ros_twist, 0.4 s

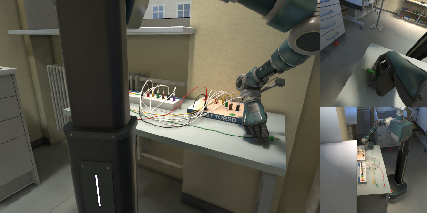R 157 -476 6, -15 -38 -91, -93 37 0, 1, tips 18 35 106, 20 57 108, 7 45 63, -10 42 57, -22 41 51. Base. Camera -494 -178 338, 94 10 -32, 11 -99 1

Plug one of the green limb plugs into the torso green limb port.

twist: {linear: {x: 0.057, y: 0.032, z: 0.085}, angular: {x: 0.58, y: -0.43, z: -0.44}}
gripper: {position: 0.000}
thumb: {thumb_x: -0.003, thumb_y: -0.023, thumb_z: 0.016}
index: {index_x: -0.005, index_y: 0.019, index_z: 0.015}
middle: {middle_x: 0.000, middle_y: 0.003, middle_z: -0.003}
ring: {ring_x: -0.002, ring_y: 0.003, ring_z: -0.002}
little: {little_x: -0.001, little_y: 0.003, little_z: -0.003}
cmd_vel: {linear: {x: 0.000, y: 0.000}, angular: {z: 0.000}}
